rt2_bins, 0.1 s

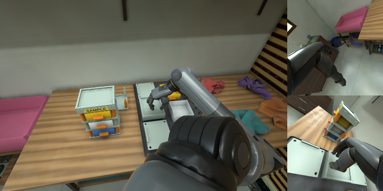R 270 -535 130, 3 1 -100, 91 41 3, 28, tips 17 25 123, 26 69 125, 6 69 125, -13 40 67. L 427 269 244, 0 0 -100, -100 0 0, 96, tips 17 13 122, 29 -106 123, 6 -107 125, -18 -107 121. Base. Head -61 42. Camera 91 -73 654, 36 -65 -67, -87 -49 0

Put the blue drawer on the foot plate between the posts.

0 109 128 127 128 129 135 180 128 128 128 128 128 128 128 128 128 128 128 128 128 128 128 128 128 128 0 128 128 128 128 128 128 128 128 128 128 128 128 128 128 128 128 128
